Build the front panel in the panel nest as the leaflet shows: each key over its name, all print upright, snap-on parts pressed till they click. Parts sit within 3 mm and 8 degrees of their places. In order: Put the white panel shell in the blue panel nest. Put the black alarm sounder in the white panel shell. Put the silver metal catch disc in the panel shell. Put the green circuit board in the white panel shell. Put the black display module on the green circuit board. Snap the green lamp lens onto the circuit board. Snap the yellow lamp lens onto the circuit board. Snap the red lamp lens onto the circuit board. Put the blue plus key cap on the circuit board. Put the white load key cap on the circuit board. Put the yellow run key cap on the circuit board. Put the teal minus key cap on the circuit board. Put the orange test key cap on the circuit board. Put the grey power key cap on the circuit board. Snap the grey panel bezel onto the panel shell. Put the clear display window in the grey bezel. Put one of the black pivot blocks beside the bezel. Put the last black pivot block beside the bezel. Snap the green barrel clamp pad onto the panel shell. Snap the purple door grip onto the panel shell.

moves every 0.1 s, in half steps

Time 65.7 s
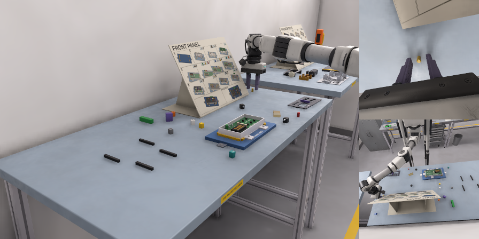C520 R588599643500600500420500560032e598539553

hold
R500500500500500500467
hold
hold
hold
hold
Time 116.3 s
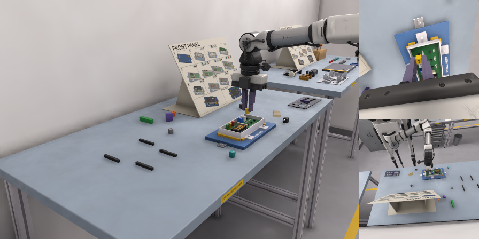C520 R558588520500600499580500440012e629515466

R498524500
R498514500
R500508500
R500508500
R500510500
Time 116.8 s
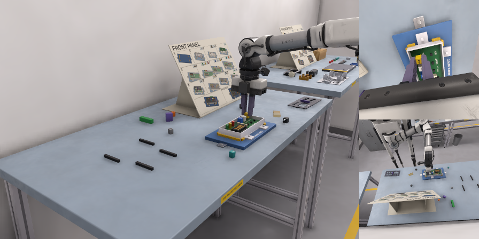C520 R558593520499600499580500440012e629517466

R500510500
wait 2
R500506500
R500508500
R500510500
R500512500
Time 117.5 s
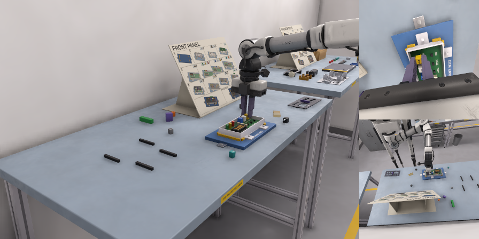C520 R558594520499600499580500440012e628517466

hold
hold
R500506500
R500504500
R500502500
hold
hold
R500502500500500500510
R500502500500500500507
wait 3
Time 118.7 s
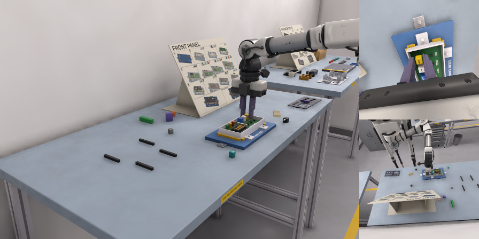C520 R558594520499600499580500440019e628517466

hold
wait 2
R500486500
R500474498
R502468488500502500500
R504474472500506500516
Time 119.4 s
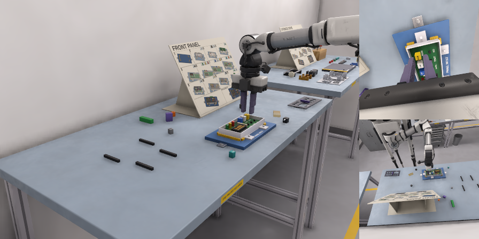C520 R558589519499600499579500439019e630515466

R504484450500510500500
R507494434502514498500
R505500442502512498500
R505502460500510500500
R503500480
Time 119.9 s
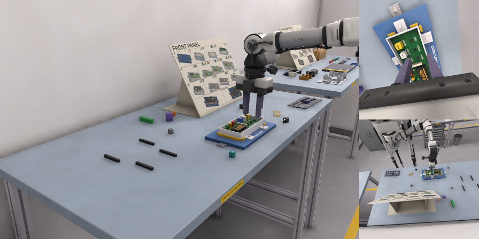C520 R559588507500600500573500432035e637516462

R501500492500502500500
hold
hold
hold
hold
B500502500
